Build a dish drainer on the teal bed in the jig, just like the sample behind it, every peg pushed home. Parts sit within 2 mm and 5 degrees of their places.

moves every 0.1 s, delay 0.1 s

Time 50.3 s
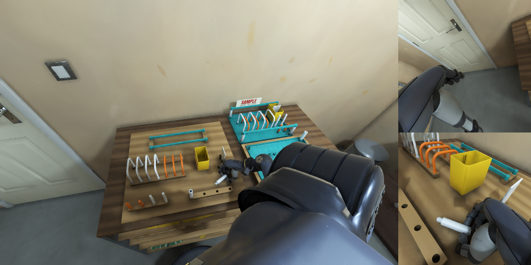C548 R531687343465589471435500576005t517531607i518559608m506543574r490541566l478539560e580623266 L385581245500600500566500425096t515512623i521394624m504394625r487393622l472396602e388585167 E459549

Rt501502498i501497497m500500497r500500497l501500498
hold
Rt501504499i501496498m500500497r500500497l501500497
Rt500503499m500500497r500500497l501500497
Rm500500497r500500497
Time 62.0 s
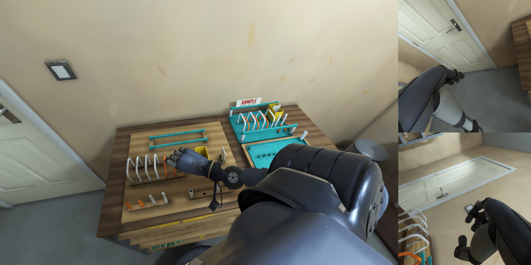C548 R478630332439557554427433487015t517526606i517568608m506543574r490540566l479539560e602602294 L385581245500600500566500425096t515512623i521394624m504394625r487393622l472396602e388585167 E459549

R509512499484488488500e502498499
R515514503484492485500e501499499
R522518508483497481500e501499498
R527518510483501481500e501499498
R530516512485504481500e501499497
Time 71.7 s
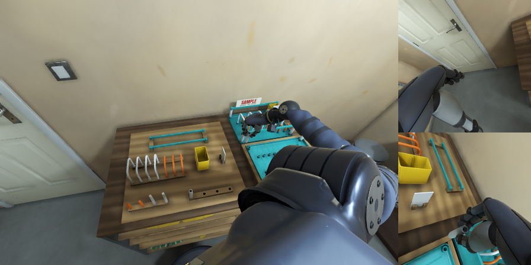C548 R565652382500600500421499561010t515533625i524559626m506557625r490538564l479540556e607596294 L385581245500600500566500425096t515512623i521394624m504394625r487393622l472396602e388585167 E459549

R508516502500501499500
hold
R500502499
hold
hold
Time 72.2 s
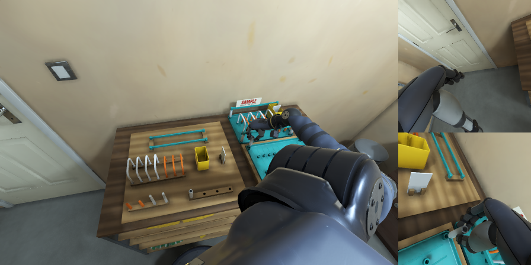C548 R569658383500600500422500562010t515533625i524559626m506557625r490538564l479540556e606597294 L385582245500600500566500425096t515512623i521394624m504394625r487393622l472396602e388585167 E459549

hold
hold
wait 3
R500503499501500502500
R500507499501500503500
R500509500
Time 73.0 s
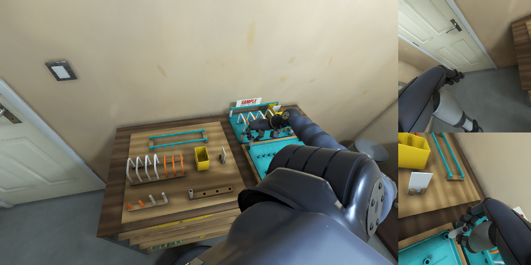C548 R569659383499600501422498562010t515533625i524559626m506557625r490538564l479540556e605599293 L385581245500600500566500425096t515512623i521394624m504394625r487393622l472396602e388585167 E459549

R500508500
R500507500
R500506500
R500506500
R500506500
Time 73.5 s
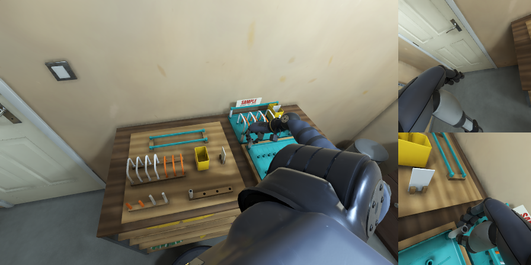C548 R569663383498600501422498562010t515533625i524559626m506557625r490538564l479540556e604600293 L385581245500600500566500425096t515512623i521394624m504394625r487393622l472396602e388585167 E459549

R500506500
R500504500
R500502500
hold
hold
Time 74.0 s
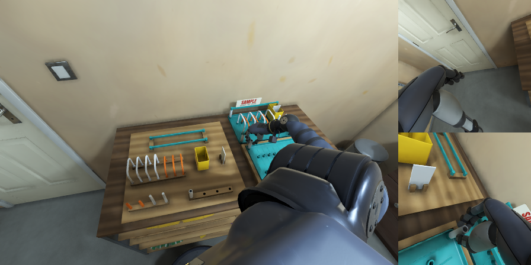C548 R569665383498600501422497562009t515533625i524559626m506557625r490538564l479540556e603601294 L385582245500600500566500425096t515512623i521394624m504394625r487393622l472396602e388585167 E459549

Rt500501500i500499500
Rt500501500i500500501m500500501
Rt500498500i500502500m500502500
Rt500497500i500503500m500503500
Rt500496499i500504499m500505499
R500500500t500493500i500508500m500509500r500500501l500500501
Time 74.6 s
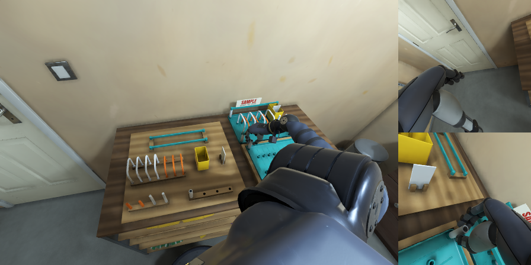C548 R569665383498600501422498562013t515532625i524560626m506559625r490538564l479540556e603601294 L385582245500600500566500425096t515512623i521394624m504394625r487393622l472396602e388585167 E459549

Rt500495500r500501501
Ri500504500l500500502
Rr500501501
Rr500501501
Rr500501501l500499501
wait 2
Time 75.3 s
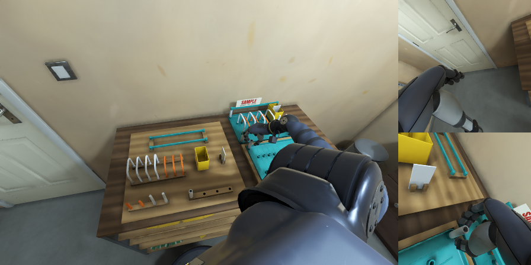C548 R569665383498600501422498562027t514525625i524568626m506567625r490540566l478539559e603601294 L385581245500600500566500425096t515512623i521394624m504394625r487393622l472396602e388585167 E459549

R500494500
R500487500l501500500
R499479498
R495475496
R486481489500498500500
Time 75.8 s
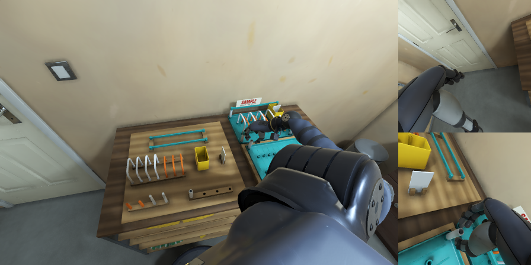C548 R569659382498600501422498563027t514525625i524568626m506567625r490540566l479539559e605599293 L385582245500600500566500425096t515512623i521394624m504394625r487393622l472396602e388585167 E459549

R476492480500497500500
R464499469500495500500
R455500462499494500500
R450500459499493500500
R448500457500493500500
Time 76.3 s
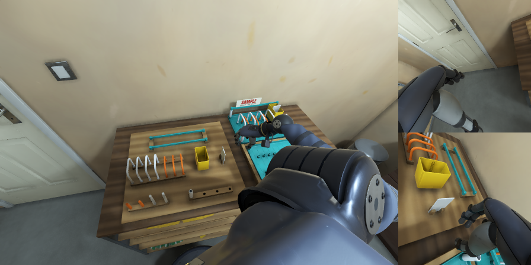C548 R551656368498600501417498556027t514525625i524568626m506568625r490540566l479539559e607599286 L385581245500600500566500425096t515512623i521394624m504394625r487393622l472396602e388585167 E459549

R448500457500493500500
R449501457500493500500
R449501457500493500500
R448500457499494500500
R448499458499494500500
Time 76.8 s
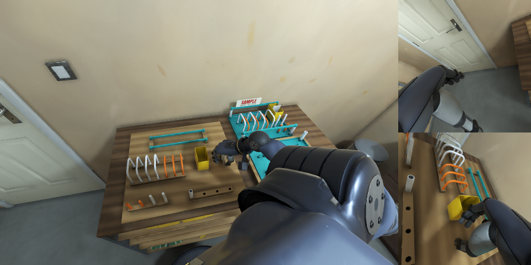C548 R524656345499600501411499545027t514525625i524568626m506568625r490540566l479539559e604603280 L385581245500600500566500425096t515512623i521394624m504394625r487393622l472396602e388585167 E459549

R449500458500493500500
R451500459500493500500e473527494
R454500461499494500500
R463503469499495501500
R474507479500496501500
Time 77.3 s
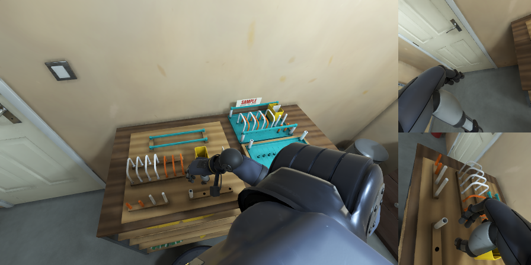C548 R498656323500600500406500535027t514525625i524568626m506568625r490540566l479539559e591616278 L385581245500600500566500425096t515512623i521394624m504394625r487393622l472396602e388585167 E459549

R486512488
R495513495
R499509499
hold
hold
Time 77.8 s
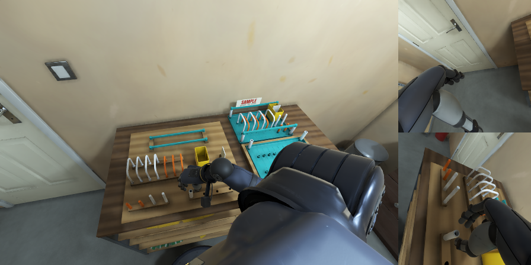C548 R492661319499600500405499532027t514525625i524568626m506568625r490540566l479539559e586620276 L385581245500600500566500425096t515512623i521394624m504394625r487393622l472396602e388585167 E459549

hold
R501503500
R501508500
R501515500500499499500
R500519500
R500517501
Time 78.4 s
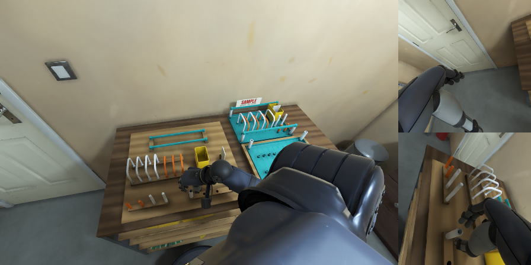C548 R493666319500600500405500531027t514525625i524568626m506568625r490540566l479539559e586620276 L385581245500600500566500425096t515512623i521394624m504394625r487393622l472396602e388585167 E459549

R500511501
R500505500
hold
hold
hold
Rt501506500i500494500m500495500
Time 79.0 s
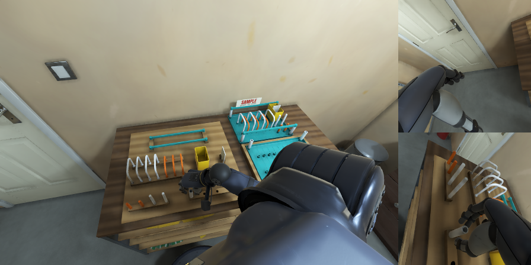C548 R493669319500600500405500532027t514525625i524568626m506568625r490540566l479539559e586620275 L385581245500600500566500425096t515512623i521394624m504394625r487393622l472396602e388585167 E459549

hold
Ri500494500m500495500
Rt500505500i500494500m500495500
Rt500504500i500494500m500495500
Rt500505500i500494500m500495500
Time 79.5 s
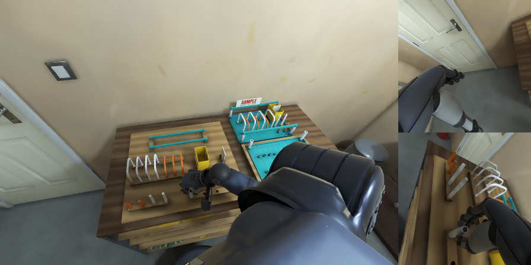C548 R493669319500600500405500532013t515532625i524560626m506561626r490540566l479539559e586620275 L385581245500600500566500425096t515512623i521394624m504394625r487393622l472396602e388585167 E459549

Rt500500499i500498500m500494500
Rt500500499i499499499m500494499
Rt500505499i499495499m500499499
Rt500507499r500500499l500500499
Rr500500498l500500498
